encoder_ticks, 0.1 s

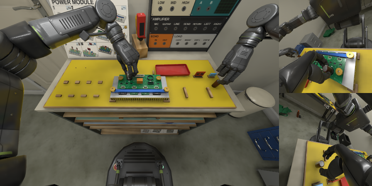R joints 124 53 -117 67 131 -113 -133, 476 -398 75, 0 0 -100, -85 52 0, 37, tips 15 21 125, 24 72 125, 7 73 126, -10 40 66, -22 39 60. L joints 112 25 -94 75 137 -88 -84, 494 51 91, -2 -2 -100, 70 71 -3, 17, tips 15 -31 124, 23 -63 125, 6 -63 125, -10 -43 56, -22 -42 51. Torso joints 149. Base. Head 0 45. Camera 180 -1 410, 54 0 -84, 0 -100 0
3459,2655,722,2816,3539,758,533,37,15,21,125,24,72,125,7,73,126,-10,40,66,-22,39,60,3328,2327,978,2905,3612,1044,1093,17,15,-31,124,23,-63,125,6,-63,125,-10,-43,56,-22,-42,51,149,0,0,2048,2048,2560

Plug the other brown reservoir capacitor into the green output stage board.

3453,2659,723,2819,3541,768,542,37,15,21,124,24,73,125,6,73,126,-10,40,66,-22,39,60,3327,2327,977,2905,3610,1044,1093,2,17,-53,117,22,-54,122,5,-53,120,-10,-42,56,-21,-42,51,149,0,0,2048,2048,2560
